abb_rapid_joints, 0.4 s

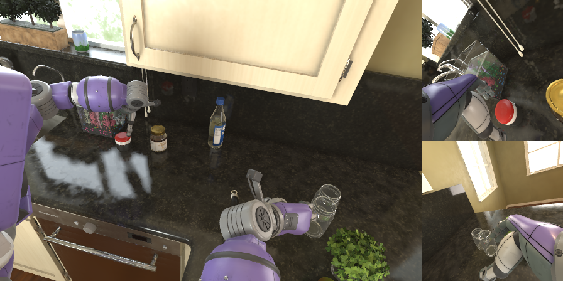R joints 145 48 -100 96 -119 57 -60, 685 -169 237, 52 56 -65, 73 -68 0, 65, tips 15 7 125, 24 87 125, 6 86 126, -10 40 66. L joints 152 61 -119 87 -107 114 -76, 477 474 111, -22 -1 -97, 5 -100 0, 76, tips 15 -2 124, 24 -93 126, 6 -94 125, -10 -40 66. Torso joints 369. Camera 289 -379 726, 46 64 -62, 84 -53 9
T_ROB_R: MoveAbsJ [144.7,48.2,-99.7,96.2,-119.4,57.1,-60.2], vmax, fine, tool0;
T_ROB_R: g_MoveTo 65.0;
T_ROB_R: Set_thumb [14.7,6.6,124.5];
T_ROB_R: Set_index [24.0,86.9,125.2];
T_ROB_R: Set_middle [5.7,86.3,125.7];
T_ROB_R: Set_ring [-10.0,40.3,65.9];
T_ROB_L: MoveAbsJ [151.7,60.9,-118.9,86.7,-106.5,114.2,-76.1], vmax, fine, tool0;
T_ROB_L: g_MoveTo 76.4;
T_ROB_L: Set_thumb [15.0,-2.2,124.4];
T_ROB_L: Set_index [23.7,-93.1,125.7];
T_ROB_L: Set_middle [6.0,-94.0,125.5];
T_ROB_L: Set_ring [-10.0,-40.3,65.7];
Set_torso [369.2];

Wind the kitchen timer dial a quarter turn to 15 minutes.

T_ROB_R: g_MoveTo 64.9;
T_ROB_R: Set_thumb [14.0,6.9,124.6];
T_ROB_R: Set_index [24.2,86.7,125.1];
T_ROB_R: Set_middle [5.7,86.5,125.7];
T_ROB_R: Set_ring [-10.0,40.3,66.0];
T_ROB_L: MoveAbsJ [148.0,63.6,-120.0,87.6,-108.6,110.2,-75.1], vmax, fine, tool0;
T_ROB_L: g_MoveTo 73.7;
T_ROB_L: Set_thumb [15.0,-1.9,124.4];
T_ROB_L: Set_index [23.6,-92.2,125.4];
T_ROB_L: Set_middle [6.0,-91.5,125.5];
T_ROB_L: Set_ring [-10.2,-40.3,65.8];
